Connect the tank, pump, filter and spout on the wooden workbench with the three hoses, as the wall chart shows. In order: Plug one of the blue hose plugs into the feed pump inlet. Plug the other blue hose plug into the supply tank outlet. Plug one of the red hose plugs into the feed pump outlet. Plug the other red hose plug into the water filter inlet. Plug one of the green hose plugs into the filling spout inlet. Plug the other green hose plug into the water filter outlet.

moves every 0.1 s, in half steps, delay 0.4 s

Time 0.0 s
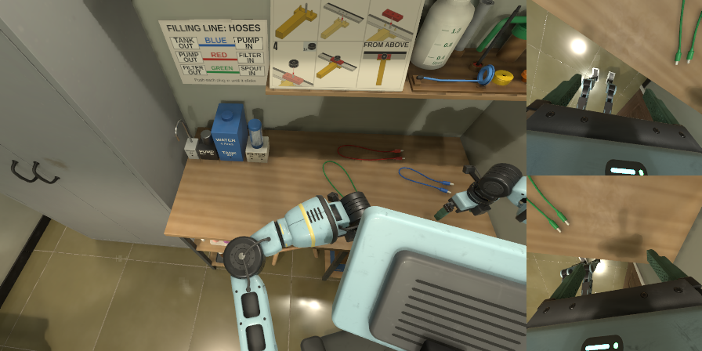C558 R644709335500600500598500521110e685646271 L547708318500600500598500521110e474660291

hold
L476498488
L438494472
L412492460
L408492455
L408492455
L409492457
L412492458e416498448
L409490457e418498441
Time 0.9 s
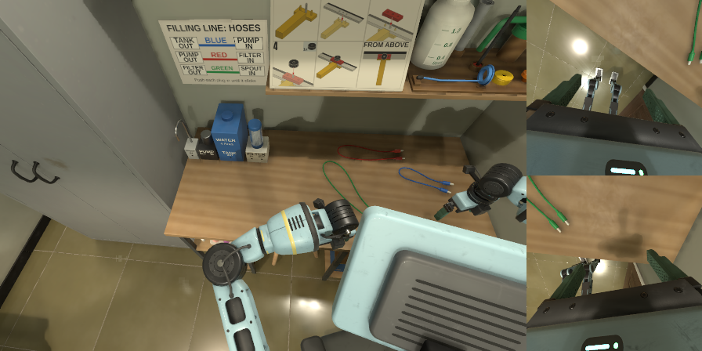C558 R644709335500600500598500521110e685646271 L533707312500600501598500521110e462660288

L409490457e420500434
L409492457
L409492457
L409492457
L409492457
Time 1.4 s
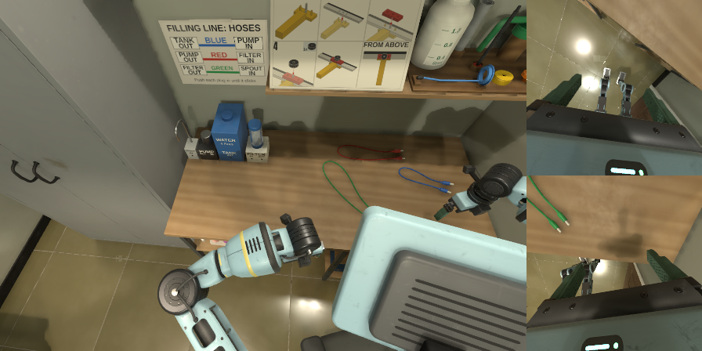C558 R644709335500600500598500521110e685646271 L508705300500600501598499521110e438661274

L411492457
L412492458e453506404
L412492458e460504400
L411490457
L409490457
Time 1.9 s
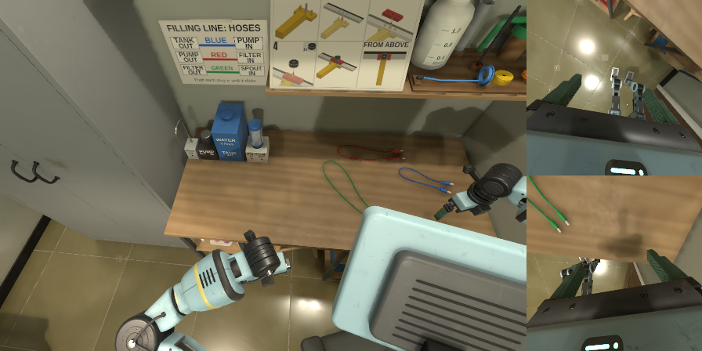C558 R644709335500600500598500521110e685646271 L483702288500600501598499521110e419663252

L409492457
L410492459
L433494470
L472498487
L496500500
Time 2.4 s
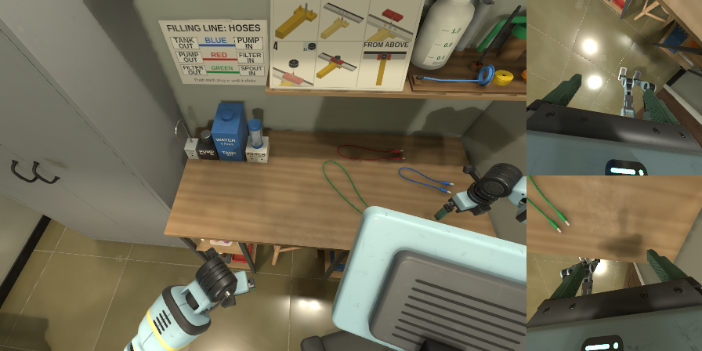C558 R644709335500600500598500521110e685646271 L458700276501600501598499521110e409667224

hold
hold
hold
E503499
E521494
